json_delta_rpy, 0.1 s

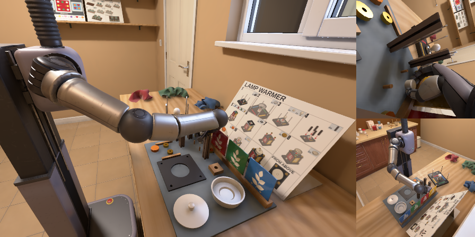R 566 -181 24, 22 10 -97, -15 99 6, 17, tips 13 24 104, 20 54 105, 5 54 105, -8 34 54. Base. Camera 232 -715 458, 33 82 -47, 93 -36 2

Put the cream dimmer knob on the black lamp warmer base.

{"arm": {"position": {"x": -0.2, "y": 0.3, "z": 4.4}, "grip": 0.03, "middle": {"middle_x": 0.0, "middle_y": -1.2, "middle_z": 0.1}}}
